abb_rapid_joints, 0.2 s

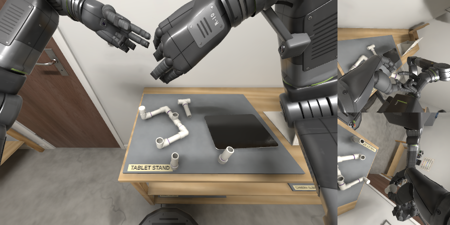R joints 103 22 -39 105 103 -90 -73, 423 5 299, 67 45 -60, -71 64 -31, 19, tips 15 29 124, 24 64 125, 6 63 125, -10 43 56, -22 42 51. L joints 109 34 -59 68 140 -90 64, 484 76 355, -72 -68 -14, -63 55 55, 40, tips 15 -19 124, 24 -74 125, 6 -74 126, -10 -40 66, -21 -39 60. Torso joints 177. Base. Head 0 35. Camera 169 0 410, 71 0 -71, 0 -100 0
T_ROB_R: MoveAbsJ [103.2,22.4,-39.3,105.5,103.0,-90.4,-73.0], vmax, fine, tool0;
T_ROB_R: g_MoveTo 18.7;
T_ROB_R: Set_thumb [15.0,29.4,123.7];
T_ROB_R: Set_index [24.0,63.5,125.4];
T_ROB_R: Set_middle [6.3,62.8,124.9];
T_ROB_R: Set_ring [-9.9,43.0,56.2];
T_ROB_R: Set_little [-21.8,41.8,50.9];
T_ROB_L: MoveAbsJ [109.3,34.0,-59.5,67.5,140.2,-90.1,64.4], vmax, fine, tool0;
T_ROB_L: g_MoveTo 40.0;
T_ROB_L: Set_thumb [15.1,-19.3,124.3];
T_ROB_L: Set_index [23.8,-74.4,125.4];
T_ROB_L: Set_middle [6.5,-74.1,125.6];
T_ROB_L: Set_ring [-9.7,-40.3,65.8];
T_ROB_L: Set_little [-21.4,-38.9,59.7];
Set_torso [176.7];
Set_base [0.0,0.0,0.0];
Set_head [0.0,34.9];

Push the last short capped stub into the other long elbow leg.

T_ROB_R: MoveAbsJ [104.2,20.1,-42.1,102.0,106.1,-93.5,-67.3], vmax, fine, tool0;
T_ROB_R: g_MoveTo 3.5;
T_ROB_R: Set_thumb [17.0,48.9,117.5];
T_ROB_R: Set_index [22.2,52.5,122.0];
T_ROB_R: Set_middle [5.7,53.8,120.9];
T_ROB_R: Set_ring [-10.2,42.8,56.0];
T_ROB_R: Set_little [-21.3,41.3,51.3];
T_ROB_L: MoveAbsJ [109.3,34.0,-59.5,67.5,140.2,-90.2,64.4], vmax, fine, tool0;
T_ROB_L: g_MoveTo 40.1;
T_ROB_L: Set_thumb [14.4,-19.1,124.3];
T_ROB_L: Set_index [23.8,-75.0,125.8];
T_ROB_L: Set_ring [-9.8,-40.4,65.4];
T_ROB_L: Set_little [-21.4,-38.9,59.6];
Set_head [-0.1,35.0];
